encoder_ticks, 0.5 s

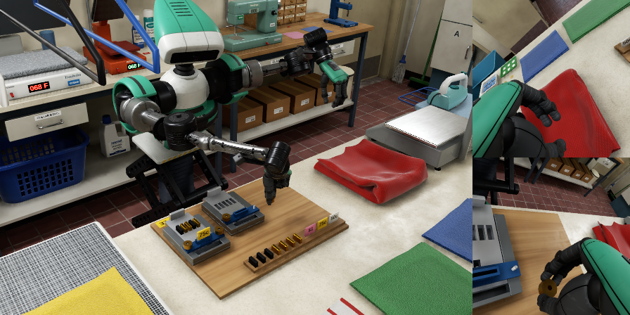R joints 103 7 -85 24 121 -109 -106, 590 -92 103, 0 -1 -100, -65 76 0, 16, tips 15 31 124, 24 61 126, 6 63 125, -10 43 56, -22 42 51. L joints 107 73 -62 113 82 -93 37, 482 304 264, 1 0 -100, -100 0 -1, 24, tips 15 -28 124, 24 -66 125, 7 -66 125, -10 -40 66, -22 -39 60. Torso joints 214. Base. Camera 1347 -924 870, -64 59 -49, 67 74 2
3216,2126,1082,2317,3430,811,838,16,15,31,124,24,61,126,6,63,125,-10,43,56,-22,42,51,3268,2883,1344,3332,2984,992,2472,24,15,-28,124,24,-66,125,7,-66,125,-10,-40,66,-22,-39,60,214,0,0,2048

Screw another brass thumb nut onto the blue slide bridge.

3300,2173,821,2512,3590,745,559,1,17,48,119,22,52,123,5,56,122,-10,43,56,-21,41,52,3269,2881,1343,3330,2983,991,2472,24,15,-27,124,24,-67,125,7,-66,125,-10,-40,66,-21,-39,60,214,0,0,2048
